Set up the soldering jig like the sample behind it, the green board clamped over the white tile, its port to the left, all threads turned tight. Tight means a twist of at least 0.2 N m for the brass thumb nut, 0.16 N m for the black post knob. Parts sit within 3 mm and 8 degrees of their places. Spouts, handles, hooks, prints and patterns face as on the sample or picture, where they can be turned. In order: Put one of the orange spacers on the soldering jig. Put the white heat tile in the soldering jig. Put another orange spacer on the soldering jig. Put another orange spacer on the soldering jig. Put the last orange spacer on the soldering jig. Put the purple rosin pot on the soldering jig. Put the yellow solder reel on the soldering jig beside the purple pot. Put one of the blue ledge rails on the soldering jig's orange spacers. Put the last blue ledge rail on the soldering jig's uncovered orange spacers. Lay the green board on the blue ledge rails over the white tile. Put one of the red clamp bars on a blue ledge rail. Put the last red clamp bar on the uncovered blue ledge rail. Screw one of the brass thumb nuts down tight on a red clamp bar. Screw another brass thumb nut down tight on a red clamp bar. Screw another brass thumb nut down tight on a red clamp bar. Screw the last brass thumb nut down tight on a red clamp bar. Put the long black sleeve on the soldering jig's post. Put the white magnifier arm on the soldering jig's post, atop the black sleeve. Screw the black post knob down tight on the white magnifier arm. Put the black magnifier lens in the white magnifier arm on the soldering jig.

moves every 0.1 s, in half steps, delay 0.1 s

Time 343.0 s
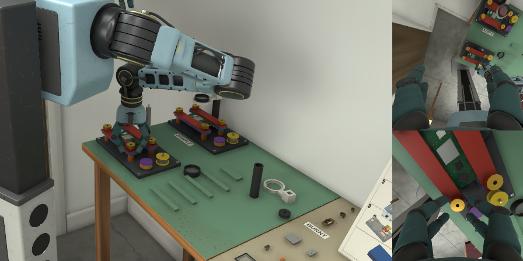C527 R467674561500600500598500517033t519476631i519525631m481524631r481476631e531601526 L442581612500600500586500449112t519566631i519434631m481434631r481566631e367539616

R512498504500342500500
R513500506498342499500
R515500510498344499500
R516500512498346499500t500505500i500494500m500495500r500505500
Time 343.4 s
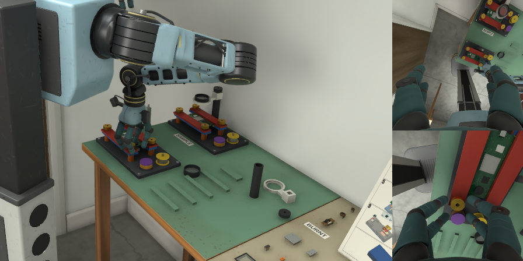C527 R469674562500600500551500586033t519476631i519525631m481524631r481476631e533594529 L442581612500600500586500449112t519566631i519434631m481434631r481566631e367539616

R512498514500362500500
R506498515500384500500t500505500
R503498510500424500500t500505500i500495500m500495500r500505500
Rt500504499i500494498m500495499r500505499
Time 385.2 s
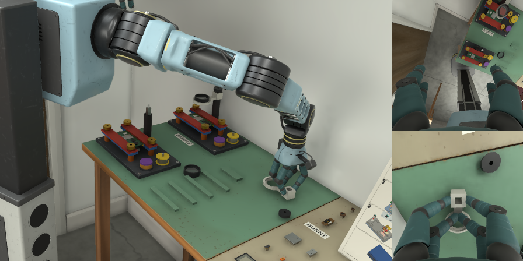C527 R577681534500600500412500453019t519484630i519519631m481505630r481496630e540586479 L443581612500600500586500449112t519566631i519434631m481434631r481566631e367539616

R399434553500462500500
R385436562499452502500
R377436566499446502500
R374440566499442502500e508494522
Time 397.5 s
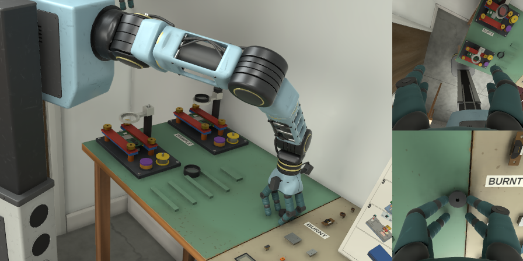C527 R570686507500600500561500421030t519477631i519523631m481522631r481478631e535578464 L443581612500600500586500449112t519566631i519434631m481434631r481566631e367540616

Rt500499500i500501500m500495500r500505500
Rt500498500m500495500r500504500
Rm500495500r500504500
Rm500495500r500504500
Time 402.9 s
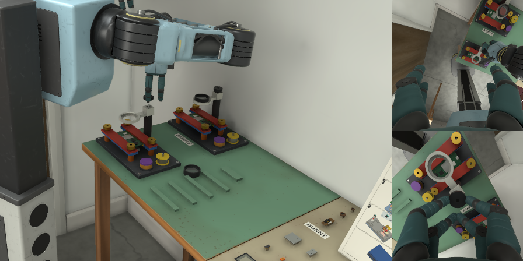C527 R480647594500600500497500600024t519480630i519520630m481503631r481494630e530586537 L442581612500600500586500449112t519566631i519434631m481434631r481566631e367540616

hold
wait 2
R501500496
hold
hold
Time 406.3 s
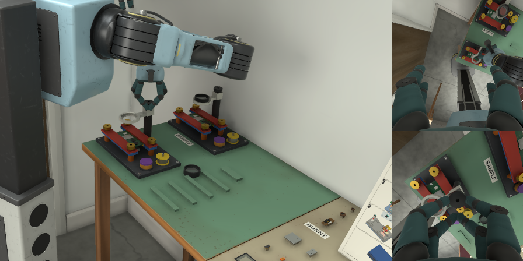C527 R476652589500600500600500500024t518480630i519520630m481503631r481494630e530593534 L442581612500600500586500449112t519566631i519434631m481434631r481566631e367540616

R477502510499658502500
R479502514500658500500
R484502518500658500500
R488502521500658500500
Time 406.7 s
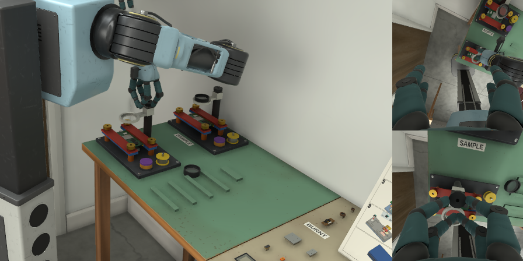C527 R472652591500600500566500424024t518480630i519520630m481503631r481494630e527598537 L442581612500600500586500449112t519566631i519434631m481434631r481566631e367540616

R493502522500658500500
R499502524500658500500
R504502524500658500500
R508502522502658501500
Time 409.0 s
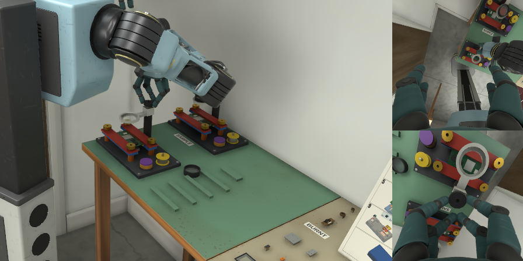C527 R478652598500600499411500546029t518477630i519523630m481506631r481491631e519611535 L442581612500600500586500449112t519566631i519434631m481434631r481566631e367540616

R485498496500404500500t500492500i500510500m500520500r500483500
R480496490500374500500t500498501i500504501
R484496485500356500500t500503501i500498501r500493500
R486496482500350500500
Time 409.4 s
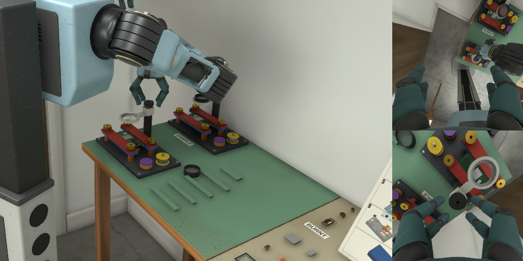C527 R476652597500600499400500496045t518470631i519531631m481525631r481475631e520609536 L442581612500600500586500449112t519566631i519434631m481434631r481566631e367540616

R491498483500348500500m500502500
R491498485500346500500r500499500
R493498487500346500500
R494498488499346502500
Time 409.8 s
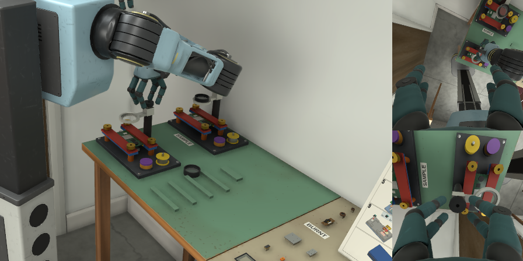C527 R474652595501600500436500424039t518473631i519527631m481527631r481474631e523605537 L442581612500600500586500449112t519566631i519434631m481434631r481566631e367540616

R497498488500346500500
R500500487500346500500
R501500488500344500500
R504500488500344500500
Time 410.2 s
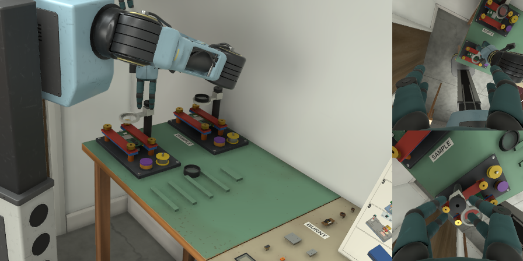C527 R474652594500600500514500401038t518473631i519527631m481527631r481473631e525600537 L442581612500600500586500449112t519566631i519434631m481434631r481566631e367540616

R506500489500346500500
R507498491500346500500
R509498492500346500500
R511498493500346500500
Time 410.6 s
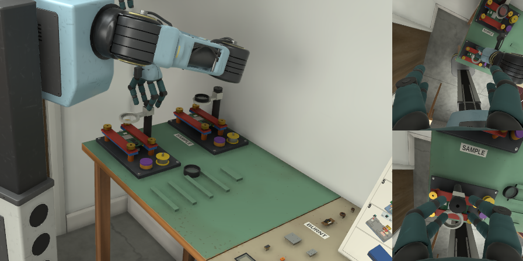C527 R475652592500600500584500445038t518473631i519527631m481527631r481473631e527596537 L442581612500600500586500449112t519566631i519434631m481434631r481566631e367540616

R511498496500346500500
R510498497500344500500
R509498502500344500500
R510500503500344500500
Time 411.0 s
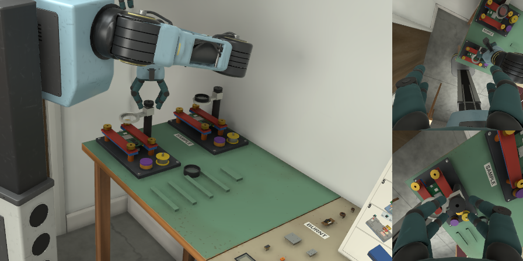C527 R477652592500600500597500526038t518473631i519527631m481527631r481473631e529593536 L442581612500600500586500449112t519566631i519434631m481434631r481566631e367540616

R512500504500346500500
R515500504500346500500
R515498507498346499500
R516498512500348500500t500505500i500495500m500495500r500505500
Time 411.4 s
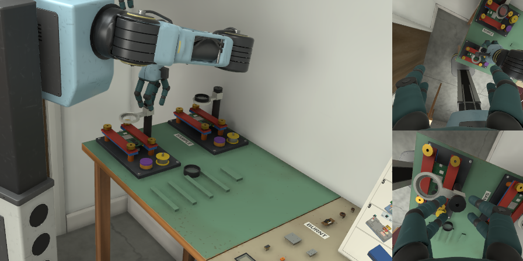C527 R479652593500600500545500590038t518473631i519527631m481527631r481473631e530590536 L442581612500600500586500449112t519566631i519434631m481434631r481566631e367540616

R512498514500364500500
R506500515500386500500t500505500i500494500m500495500
R503498510501426498500t500505500i500494500m500495500r500505500
R499500504500460500500t500504499i500494499m500495499r500505499
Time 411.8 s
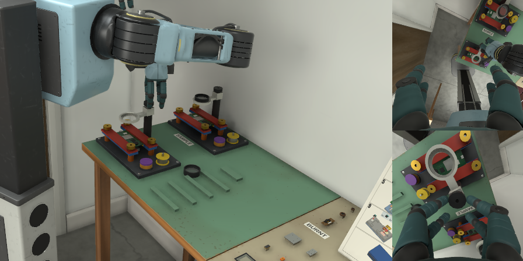C527 R480652595500600500474500597029t518477631i519522631m481522631r481478631e530587537 L442581612500600500586500449112t519566631i519434631m481434631r481566631e367540616

Rt500512496i500483494m500483494r500516495
R500500497500500500500t500519492i500472487m500474488r500526488
R501498493500528500500i500472486m500476488
R501498488500562500500t500519493i500473488m500486493r500514493
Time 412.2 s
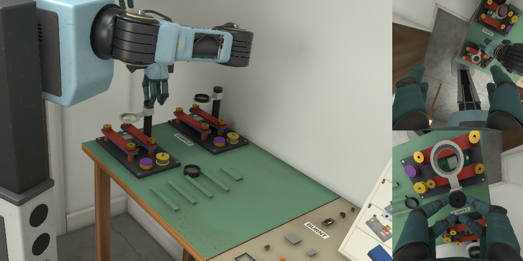C527 R481652596500600500465500594025t518480631i519520631m481506626r481494626e529587538 L442581612500600500586500449112t519566631i519434631m481434631r481566631e367540616

R499498482500600500500t500516495i500476491m500493498r500507498
R497498478500628500500t500514496i500479492m500496499r500504499
R494498475500646500500t500513496i500481493m500497499r500503499
R489498476500654500500t500511497i500483494m500499500r500501500
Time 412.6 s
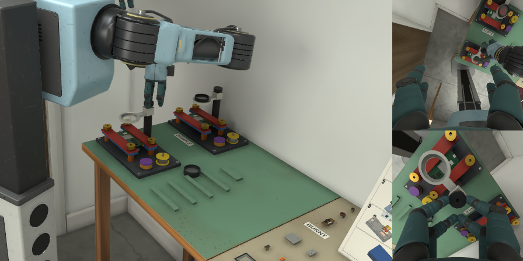C527 R481652593500600500517500599025t518480631i519521631m481506626r481494626e530588536 L442581612500600500586500449112t519566631i519434631m481434631r481566631e367540616

R485498478500658500500t500509498i500486496m500502501r500498501
R479498481500658500500t500507498i500488496m500504501r500496501
R478500485500660500500t500506498i500490497m500505502r500495502
R475500490500660500500t501505499i500492498m500506502r500494502
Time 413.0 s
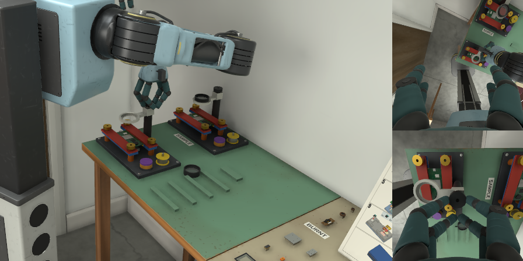C527 R478652590500600500585500552026t518479631i519521631m481508627r481491627e531591534 L442581612500600500586500449112t519566631i519434631m481434631r481566631e367540616

R474500497500660500500i500492498m500505502r500495502
R473500502500660500500t501506498i500490497m500501500r500499500
R477500507500658500500t500508498i500488497m500498500r500502500
R479500511500658500500t500507498m500498499r500502499
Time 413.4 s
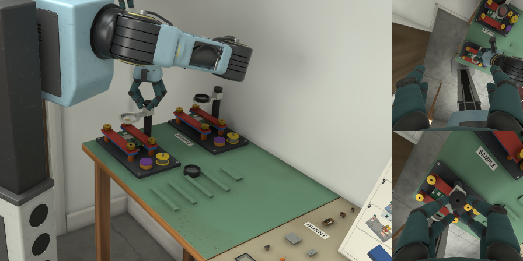C527 R474652589500600500595500468026t519479631i519521631m481513629r481487629e529595535 L442581612500600500586500449112t519566631i519434631m481434631r481566631e367540616

R482500516500658500500t500508498i500487496m500497499r500503499
R487500520500660500500i500488496m500499499
R491500521501660498500t500507498r500500499
R497500523501660498500t500506499i500489497m500501501r500498501
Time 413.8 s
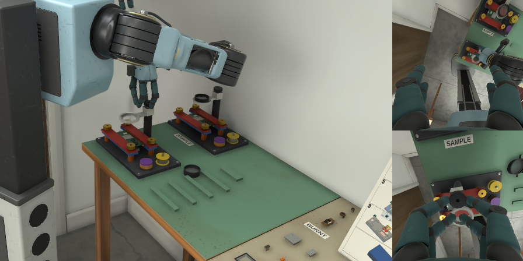C527 R472652592500600500537500407026t519479631i519521631m481510628r481489628e526599537 L442581612500600500586500449112t519566631i519434631m481434631r481566631e367540616

R501500524500658500500i500490497m500502501
R508500522500658500500e478532503
R512500520500658500500t500505498i500490497
R516500515501660498500t500504499i500492498m500503501r500497501
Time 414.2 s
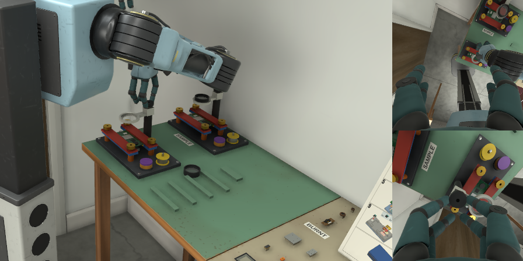C527 R472652596500600499454500411026t518480631i519522632m481512629r481488629e522603539 L442581612500600500586500449112t519566631i519434631m481434631r481566631e367540616

R519500512501660498500t500503499i500493498m500504501r500496501
R522500507501660498500r500497501
R524500501500658500500t500505499i500491498m500501500r500500499
R525500497500656500500t500507498i500488497m500496499r500504499
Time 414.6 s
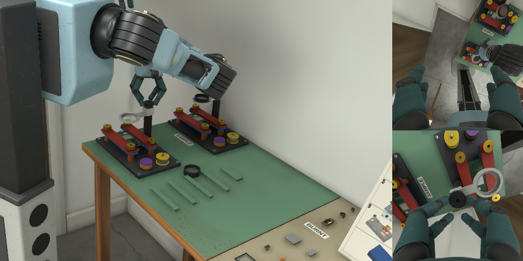C527 R475652598500600500402500479027t518479631i519522631m481515629r481485630e520608538 L442581612500600500586500449112t519566631i519434631m481434631r481566631e367539616

R522500495500640500500t500509498i500486496m500494498r500506498
R517500491501616498500t500509497i500485495m500494498r500506498
R511500493501576498500t500508498i500487496m500497499r500503499
Rt500506498i500489496m500501500r500499500
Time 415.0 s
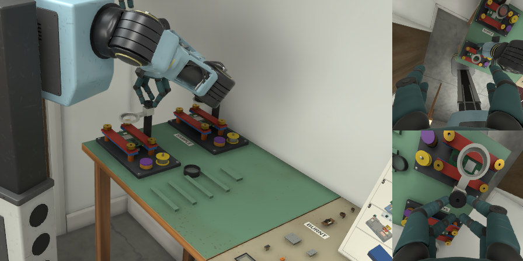C527 R478652598500600500413500550026t518480631i519521631m481510628r481490628e519612535 L442581612500600500586500449112t519566631i519434631m481434631r481566631e367539616

R502500497500516500500t501505498i500491497m500504501r500496501
Rt501504499i500493498m500505502r500494502
Ri500492498r500496502
Rt500508498i500487496m500498499r500502499
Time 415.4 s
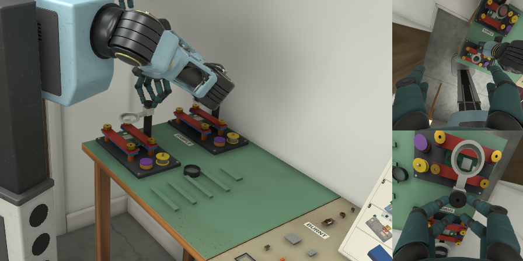C527 R479652598500600499420500560026t519479631i519522631m481513629r481487629e519613534 L442581612500600500586500449112t519566631i519434631m481434631r481566631e367539616

Rt500507498i500488496m500496498r500505498
Rt500502499i500496499m500498499r500502499
Rt500498500i500501500m500502501r500497501
R498498499t500496500i500504500m500506501r500494501
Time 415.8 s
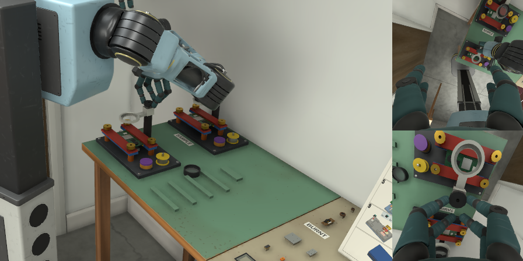C527 R479652598500600499420500560027t519479631i519522631m481511628r481489628e519613534 L442581612500600500586500449112t519566631i519434631m481434631r481566631e367539616

R498498499500494500500t500495500i500505500m500508501r500492501
R494498501500470500500t500494500i500506500m500512502r500489502
R490500500500440500500t500497500i500503500m500510502r500490502
R485500496500402500500m500508502
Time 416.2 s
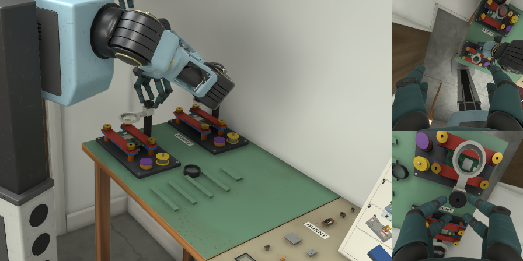C527 R479652598500600499415500553038t519473631i519527631m481520630r481480630e519612535 L442581612500600500586500449112t519566631i519434631m481434631r481566631e367539616

R481498492500372500500m500505501r500495501
R483498486500354500500
R484498485502346501500
R487500484500344500500
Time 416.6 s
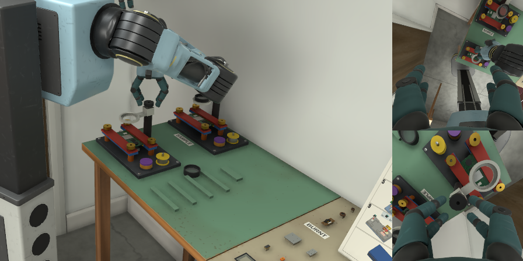C527 R476652597501600500401500488039t519473631i519528631m481526631r481474631e520609536 L442581612500600500586500449112t519566631i519434631m481434631r481566631e367539616

R490500487500344500500m500501500
R491498488500342500500
R494498488500342500500
R496498486500342500500
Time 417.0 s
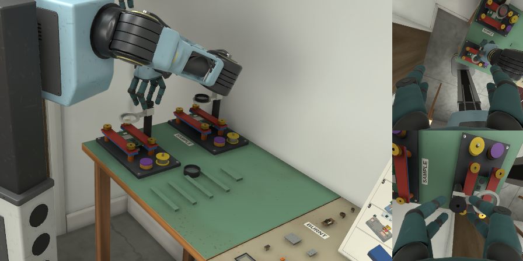C527 R474652595500600500444500417039t519473631i519528631m481527631r481473631e523604537 L442581612500600500586500449112t519566631i519434631m481434631r481566631e367539616

R498498486500342500500
R500500487500342500500
R503500487498342499500
R504498488500342500500
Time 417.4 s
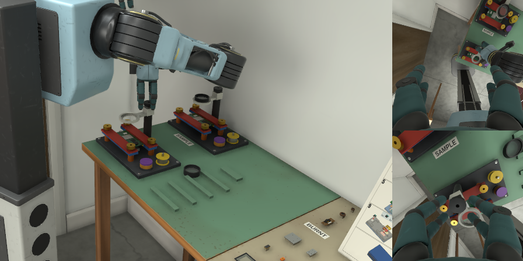C527 R474652593500600500526500404039t519473631i519528631m481527631r481473631e525600537 L442581612500600500586500449112t519566631i519434631m481434631r481566631e367539616

R506498489500342500500
R507498491500342500500
R511498493500342500500
R511500496500342500500
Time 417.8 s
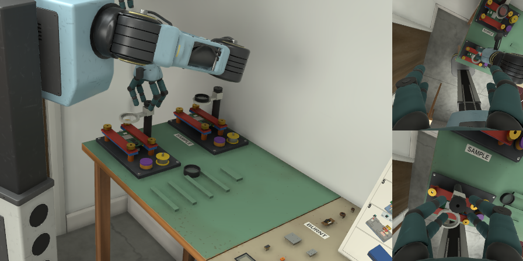C527 R475652592500600500590500457039t519473631i519528631m481527631r481473631e527596536 L442581612500600500586500449112t519566631i519434631m481434631r481566631e367539616

R511498499500342500500
R510500500500342500500
R510498503500342500500
R513500503498342499500
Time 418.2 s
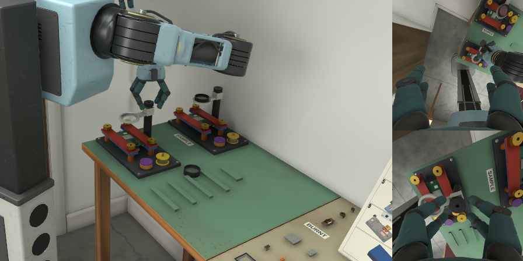C527 R477652592500600500591500541039t519473631i519528631m481527631r481473631e529592536 L442581612500600500586500449112t519566631i519434631m481434631r481566631e367539616

R515498504500342500500
R517500508500342500500
R517498511500346500500t500505500i500494500m500495500r500505500
R512498514500362500500
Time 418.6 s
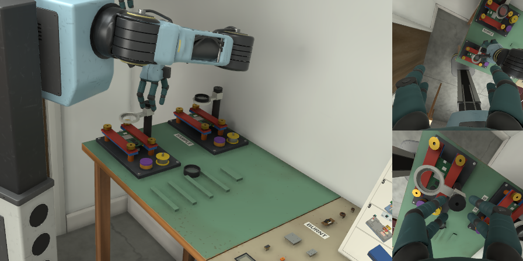C527 R479652593500600500528500596039t519473631i519528631m481527631r481473631e530589536 L442581612500600500586500449112t519566631i519434631m481434631r481566631e367539616

R506498512500384500500t500505500m500495500r500506500
R503498510500424500500t500505500i500495500m500495500r500505500
Rt500505499i500493498m500494498r500507498
Rt500512496i500481493m500482494r500518493
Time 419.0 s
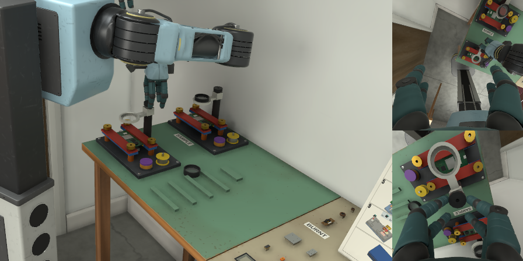C527 R481652595500600500470500595028t519478631i519522632m481521631r481480631e530587537 L442581612500600500586500449112t519566631i519434631m481434631r481566631e367539616

R500500497500500500500t500519492i500470486m500473487r500527487
R501500493500528500500t500518492i500472487m500478489r500522489
R501498488500560500500t500518493i500472488m500487494r500513494
R499498482500598500500t500515495i500476490m500493497r500507497
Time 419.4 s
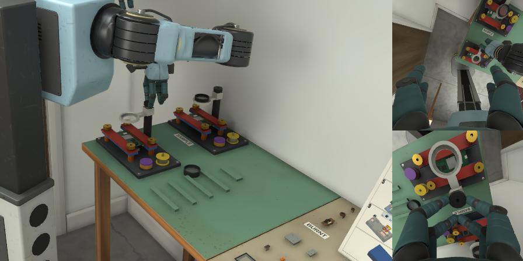C527 R481652595500600500473500596024t519480630i519521631m481506625r481495625e530587537 L442581612500600500586500449112t519566631i519434631m481434631r481566631e367539616

R497498478500628500500t500514495i500478491m500494498r500505498
R493498477500646500500t500513496i500479492m500496498r500504498
R489498476500654500500t500512497i500481493m500497499r500503499
R483498479500658500500t500511497i500482494r500502500
